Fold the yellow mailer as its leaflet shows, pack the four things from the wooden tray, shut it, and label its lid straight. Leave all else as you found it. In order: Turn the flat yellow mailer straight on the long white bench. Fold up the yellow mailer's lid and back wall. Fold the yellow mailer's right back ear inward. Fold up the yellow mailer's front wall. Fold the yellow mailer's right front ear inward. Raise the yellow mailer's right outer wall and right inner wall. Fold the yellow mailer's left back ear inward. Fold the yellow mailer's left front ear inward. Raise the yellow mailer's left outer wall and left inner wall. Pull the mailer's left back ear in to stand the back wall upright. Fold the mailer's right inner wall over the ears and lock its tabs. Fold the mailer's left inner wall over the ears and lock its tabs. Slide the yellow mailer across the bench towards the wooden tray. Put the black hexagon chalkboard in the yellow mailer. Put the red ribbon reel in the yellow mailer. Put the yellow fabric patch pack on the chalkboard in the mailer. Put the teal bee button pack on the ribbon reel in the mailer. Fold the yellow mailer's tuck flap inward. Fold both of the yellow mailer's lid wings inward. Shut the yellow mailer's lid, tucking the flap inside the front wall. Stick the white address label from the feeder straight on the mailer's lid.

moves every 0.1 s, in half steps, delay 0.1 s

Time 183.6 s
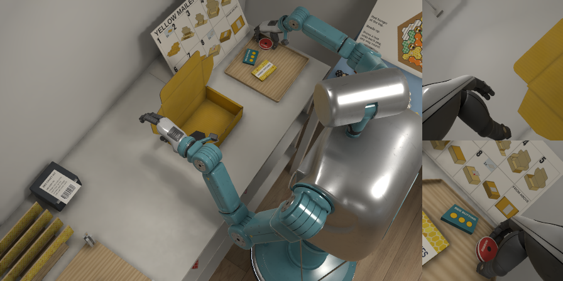C562 R558885575500600500418500557052t515513624i521579625m504579625e635837518 L457827442442571540558571459073t515497624i521409626m504409625e530861371

Rt500498500i500501500m500495500
Rt501503500i500497500m501500500
R502502500t501509499i499493499m501499499
R502496500t501515498i499491499m500498499
R500468500m500497499
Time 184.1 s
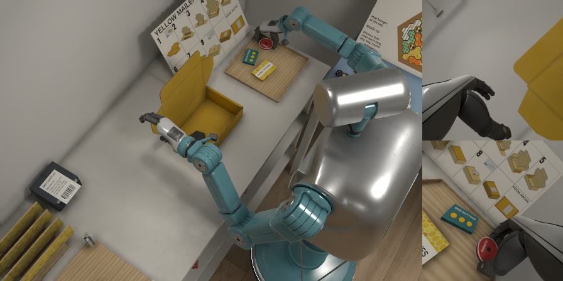C562 R558885575500600500418500557051t515513625i521578625m504578625e635837518 L457827442442571540558571459073t515497624i521409626m504409625e530861371

R498432500t500514498i500490499m500495499
R493398491m500494499
R486386475
R465406443500488500500
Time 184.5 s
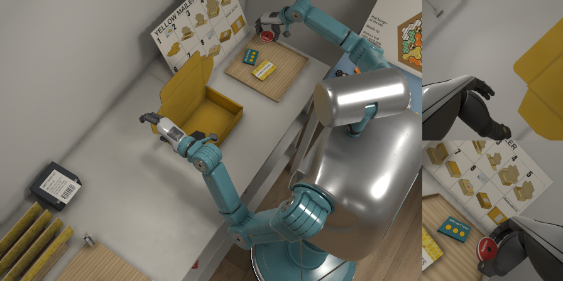C562 R556866572500600500418500557049t515513624i522578625m504577625e637831522 L457827442442571540558571459073t515497624i521409626m504409625e530861371

R446442410500476500500
R434476389498470500500
R428494384498470500500
R427504382498470500500
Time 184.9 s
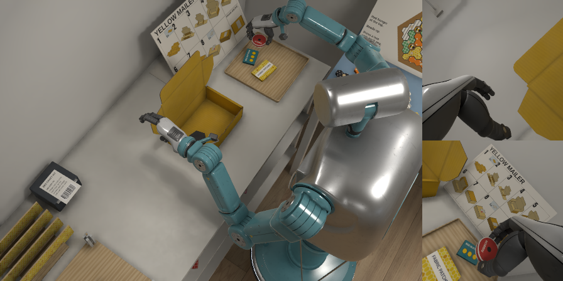C562 R544858551500600500408500540049t515513624i522578625m504577625e631833522 L457827442442571540558571459073t515497624i521409626m504409625e530861371

R427504382500472500500
R429506380500472500500
R429504380500472502500
R429504382498472502500
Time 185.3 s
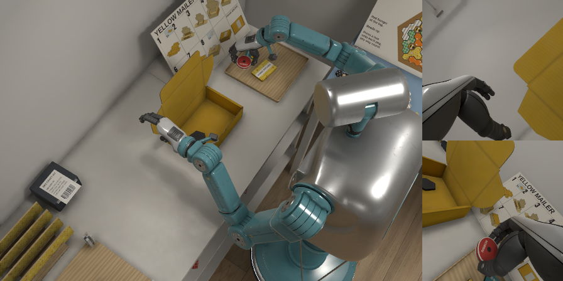C562 R528859526500600501402500520049t515513624i522578625m504577625e619838518 L457827442442571540558571459073t515497624i521409626m504409625e530861371

R429504382498472500500
R429504382500470500500
R429504382500470500500
R434504389500474500500
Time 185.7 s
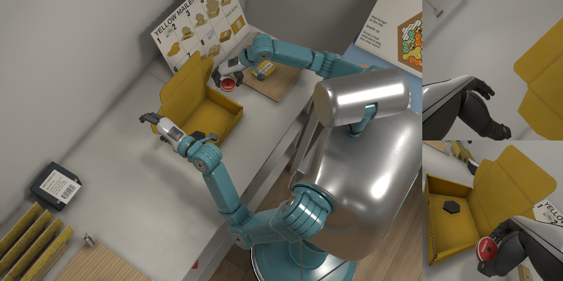C562 R513860501500600500400500499049t515513624i522578625m504577625e602840511 L457827442442571540558571459073t515497624i521409626m504409625e530861371

R440504399500476502500
R451502419500480502500
R462502439498484500500
R477500466
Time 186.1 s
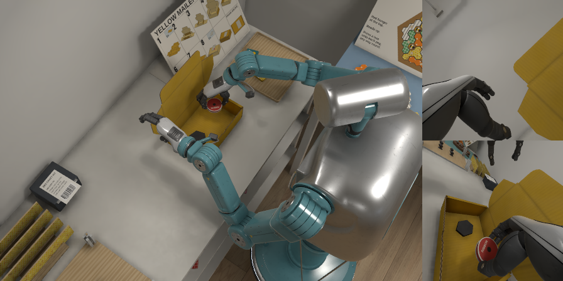C562 R502861483501600500401501484049t515513624i522578625m504577625e590840503 L457827442442571540558571459073t515497624i521409626m504409625e530861371

hold
R500500500500500502500
R502500500t502514499m501496499
hold
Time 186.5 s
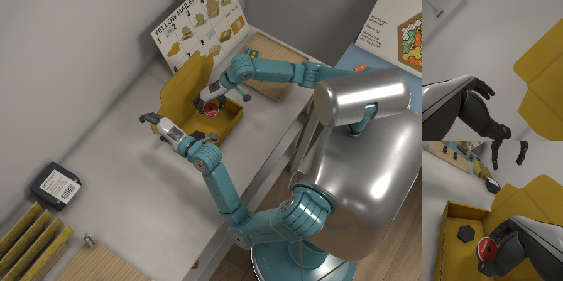C562 R501861481500600500402500483049t515513624i522578625m504577625e589840502 L457827442442571540558571459073t515497624i521409626m504409625e530861371

hold
hold
R500522500
R500546500
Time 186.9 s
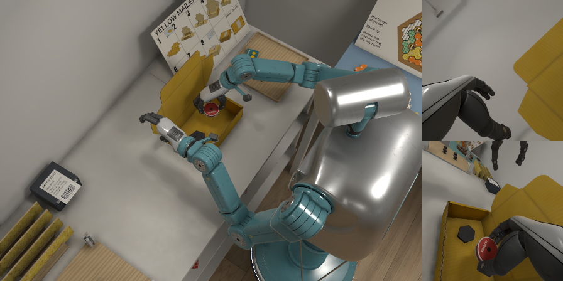C562 R501861481500600500402500483050t515513625i522578625m504577625e589840502 L457827442442571540558571459073t515497624i521409626m504409625e530861371

R500566500
R500574502
R500574500
R500566500
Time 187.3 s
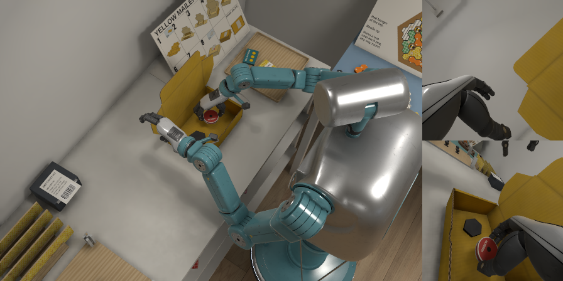C562 R501877481500600500401500483050t515513625i522578625m504577625e594845500 L457827442442571540558571459073t515497624i521409626m504409625e530861371

R500550500
R500536500t501511499i499493499m500497499
R500518500t500504500i500498500m500499500
Rt500499500i500501500m500501500
